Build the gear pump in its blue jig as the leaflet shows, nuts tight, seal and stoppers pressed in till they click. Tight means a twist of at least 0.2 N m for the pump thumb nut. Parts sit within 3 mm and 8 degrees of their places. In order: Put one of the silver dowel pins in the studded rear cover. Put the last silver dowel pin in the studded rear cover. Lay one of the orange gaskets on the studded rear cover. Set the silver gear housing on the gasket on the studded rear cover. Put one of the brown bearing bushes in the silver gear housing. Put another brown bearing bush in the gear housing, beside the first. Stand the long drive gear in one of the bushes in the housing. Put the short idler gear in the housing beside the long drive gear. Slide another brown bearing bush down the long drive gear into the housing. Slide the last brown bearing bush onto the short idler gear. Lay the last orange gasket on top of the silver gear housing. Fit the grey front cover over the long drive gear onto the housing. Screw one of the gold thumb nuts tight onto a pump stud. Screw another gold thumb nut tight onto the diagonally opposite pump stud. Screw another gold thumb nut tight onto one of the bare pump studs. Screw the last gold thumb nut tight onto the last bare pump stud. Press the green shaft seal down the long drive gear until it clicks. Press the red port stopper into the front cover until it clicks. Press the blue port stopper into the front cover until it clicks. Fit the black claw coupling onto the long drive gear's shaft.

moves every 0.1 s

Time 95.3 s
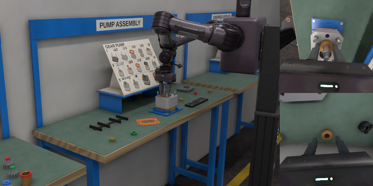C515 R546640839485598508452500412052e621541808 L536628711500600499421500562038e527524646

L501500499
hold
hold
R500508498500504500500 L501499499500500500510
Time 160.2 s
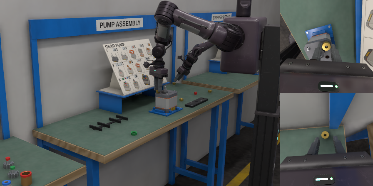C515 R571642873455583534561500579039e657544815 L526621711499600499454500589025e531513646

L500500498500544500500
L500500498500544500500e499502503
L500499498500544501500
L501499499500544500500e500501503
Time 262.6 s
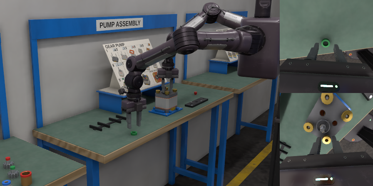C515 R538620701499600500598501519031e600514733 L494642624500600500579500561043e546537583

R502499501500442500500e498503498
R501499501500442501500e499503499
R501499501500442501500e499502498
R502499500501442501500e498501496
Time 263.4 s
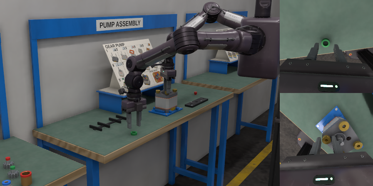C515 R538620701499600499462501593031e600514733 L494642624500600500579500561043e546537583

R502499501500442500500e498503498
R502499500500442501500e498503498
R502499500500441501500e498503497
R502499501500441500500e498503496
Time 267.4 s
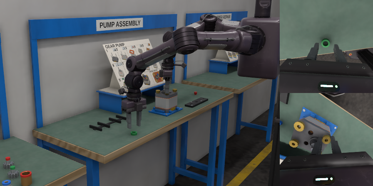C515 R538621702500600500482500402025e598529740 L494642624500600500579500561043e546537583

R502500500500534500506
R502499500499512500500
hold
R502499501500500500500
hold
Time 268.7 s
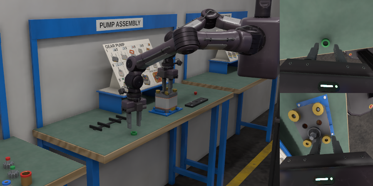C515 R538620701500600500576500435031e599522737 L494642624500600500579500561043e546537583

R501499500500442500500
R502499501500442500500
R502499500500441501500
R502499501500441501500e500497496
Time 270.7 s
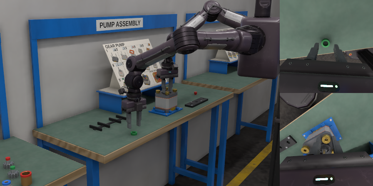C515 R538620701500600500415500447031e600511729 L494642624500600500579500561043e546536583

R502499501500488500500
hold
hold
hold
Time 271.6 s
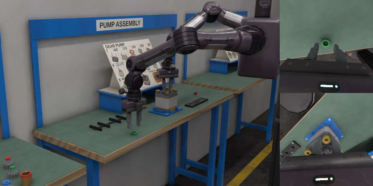C515 R538620701500600500402500480025e600513731 L494642624500600500579500561043e546536583

R501499501499558500500
R501499501500559500500
R502499501500559500500
R502499501500558500500
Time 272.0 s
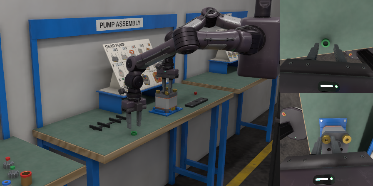C515 R538620701500600499423500564025e599521737 L494642624500600500579500561043e546536583

R502499500500558500500
R502499500499558500500
R502499500499558500500e498511501
R502499500499558500500e498506498
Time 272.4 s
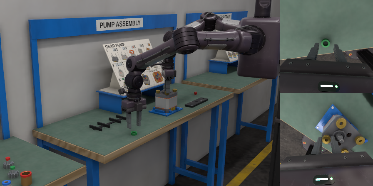C515 R538620701499600499500501600025e599527740 L494642624500600500579500561043e546536583

R502499500499559500500e498504497
R502499500499559500500e498501496
R502499500499558500500e498500496
R502500500499558500500e498503497
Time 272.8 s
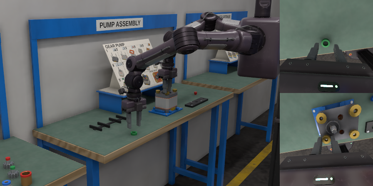C515 R538620702499600500578501563025e599527740 L494642624500600500579500561043e546536583

R502500500499558500500e498501496
R502500500499559500500e498501496
R502500500500559500500e498504497
R501500500500558500500e498503496
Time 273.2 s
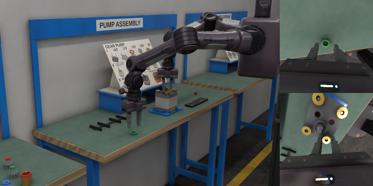C515 R538620702499600500598501479025e599527740 L494642624500600500579500561043e546536583

R501500500499558500500e498502496
R501500500499559500500e499503498
R501500500499559500500e498502496
R501500500499558500500e498501496
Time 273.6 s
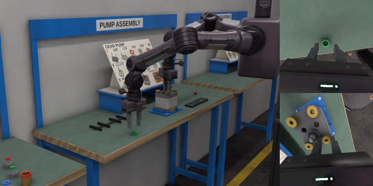C515 R538620702499600500546501411025e598527739 L494642624500600500579500561043e546537583

R501500500499558500500e498503497
R501500500499558500500e498504497
R501500500499554500510
R501500500499534500506
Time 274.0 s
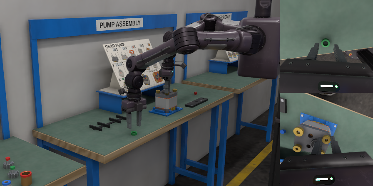C515 R538620701500600500467500405025e598528739 L494642624500600500579500561043e546537583

R501499500499512500500
hold
hold
R502500501
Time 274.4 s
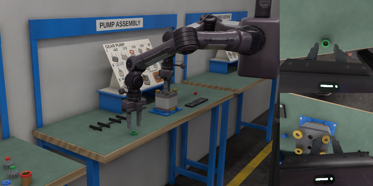C515 R538620701500600500463500407031e598529740 L494642624500600500579500561043e546537583

R502500501500496500500
R502499501500476501500e499492494
R502498500500454501500
R502498500500443500500
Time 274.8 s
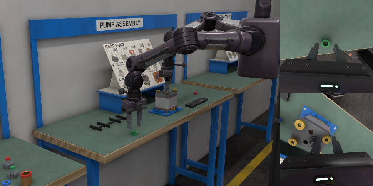C515 R538620701500600500509500400031e599526739 L494642624500600500579500561043e546537583

R502499500500442500500e499486489
R501499501500442501500
R502499501500442501500
R502499501501441500500e501484487
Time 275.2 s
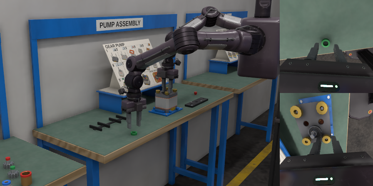C515 R538620701499600500583500444031e599520736 L494642624500600500579500561043e546537583

R502499501501442500500
R502499500500442501500e500492491
R502500500500442501500e499500497
R501499501500442500500e499502498
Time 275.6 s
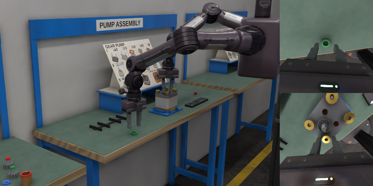C515 R538620701499600500596501529031e600515733 L494642624500600500579500561043e546537583

R501499501500442500500e498503498
R502499501500441501500e499501498
R502499501500442501500e499502498
R502499500500442500500e498503497
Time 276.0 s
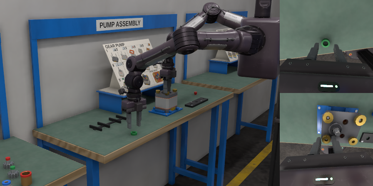C515 R538620702499600499538501592031e600514733 L494642624500600500579500561043e546537583

R502499500500441500500e498502496
R502500501500442501500e498502497
R502500500500442501500e498503498
R501499500500441500500e498503497
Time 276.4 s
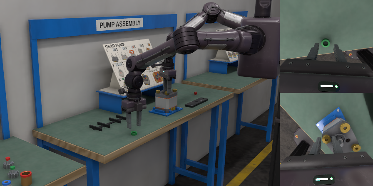C515 R538620701500600499452501588031e600514733 L494642624500600500579500561043e546536583

R501499500500441500500e498503496
R502499500500442501500e498504498
R502499501500442501500e498504498
R502499501500442500500e498503497
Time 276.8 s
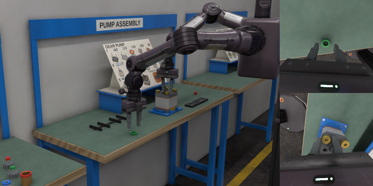C515 R538620701500600499402500519031e600515733 L494642624500600500579500561043e546537583

R502499501500442500500e498500494
R502500500500442501500
R502500500500445501470
R502499501501466500500
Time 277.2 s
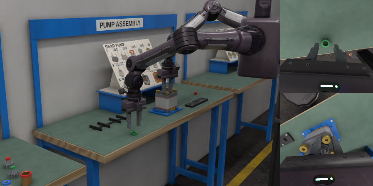C515 R538620701500600500419500441031e600511730 L494642624500600500579500561043e546537583

R501498501500488500500
R501499500
hold
hold
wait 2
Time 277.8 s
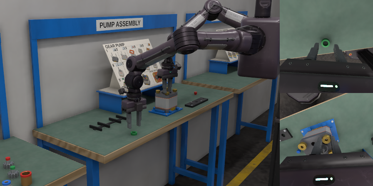C515 R538620701500600499422500438025e600510729 L494642624500600500579500561043e546537583

R501500501500523500500
R501500501500545500500
R501500501500552500500
R501500501500552501500
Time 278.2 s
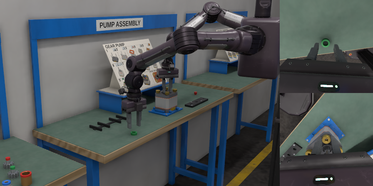C515 R538620701500600500401500486025e600514732 L494642624500600500579500561043e546537583

R501500501500552501500
R501500501500553501500
R501500500500553501500
R502500501499549501500
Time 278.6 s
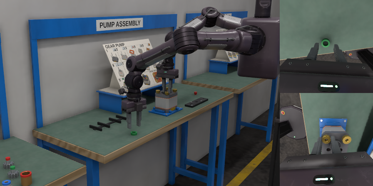C515 R538620701500600500421500561025e599521737 L494642624500600500579500561043e546537583

R502500501499530501500
R502500500500510500500
hold
hold
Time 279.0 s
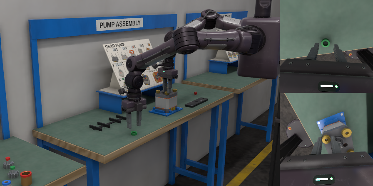C515 R538620701499600500440500580025e599523738 L494642624500600500579500561043e546537583

R502500500500518500500
R502500501500536500500
R502500501500542500500
R502500501500543500500e498508499
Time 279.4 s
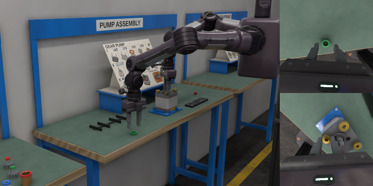C515 R538620701499600500478500598025e599527740 L494642624500600500579500561043e546537583

R502500500500543500500e499503498
R502500500500543500500e498501495
R502499500500543500500
R502499500500543500500e499502498
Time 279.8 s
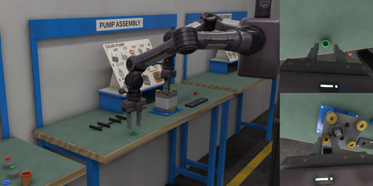C515 R538620702500600500542500591025e598528740 L494642624500600500579500561043e546537583

R501499500500543500500e499499496
R502499500500541500500e498498494
R502499500500532500500
R501499501500495500500
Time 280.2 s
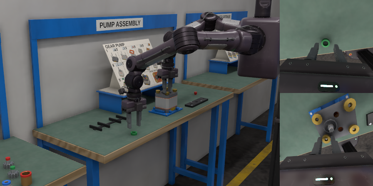C515 R538620701500600501584500554025e598527739 L494642624500600500579500561043e546536583

R501499501
hold
hold
hold
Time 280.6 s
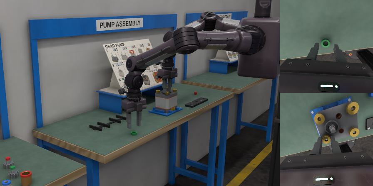C515 R538620702500600501576500565024e598526739 L494642624500600500579500561043e546536583

R502499500500517500500e499503498
R502499500500535500500
R502499500500543500500e498502496
R502499501500544500500
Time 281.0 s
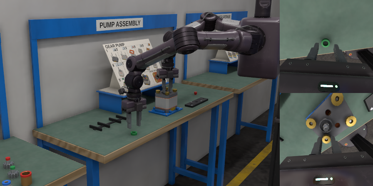C515 R538620701500600501598500521025e598527739 L494642624500600500579500561043e546536583

R502499501500544500500e499500497
R502500501500540500510
R502500500500525500505
hold
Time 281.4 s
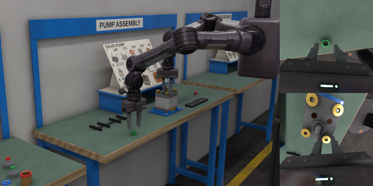C515 R538620701500600500597500476025e598528739 L494642624500600500579500561043e546537583

R502499501500502500500
hold
hold
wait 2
L502507499
